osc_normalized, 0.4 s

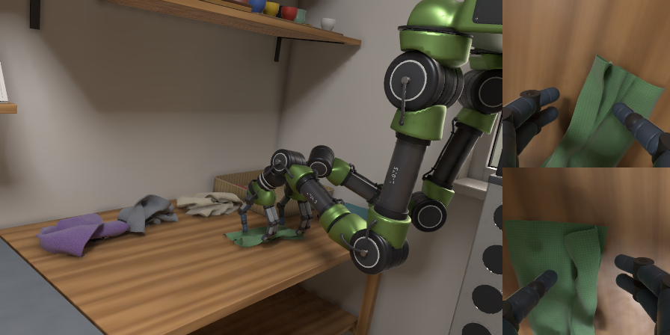R 471 32 44, 0 0 -100, -99 11 0, 62, tips 0 -40 146, 12 38 147, -12 40 147. L 493 178 44, 0 0 -100, 99 14 0, 57, tips 0 37 146, 12 -36 146, -12 -37 147. Base. Camera -283 1156 533, 63 -74 -23, -74 -66 13

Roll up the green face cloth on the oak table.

[-0.012, -0.004, -0.014, -0.002, -0.001, -0.018, 0.26, 0.000, 0.038, 0.000, 0.000, -0.035, 0.000, 0.000, -0.043, 0.000, -0.002, -0.001, -0.012, 0.000, 0.000, 0.000, 0.37, 0.000, -0.031, 0.000, 0.000, 0.031, 0.000, 0.000, 0.032, 0.000, 0.000, 0.000, 0.000]
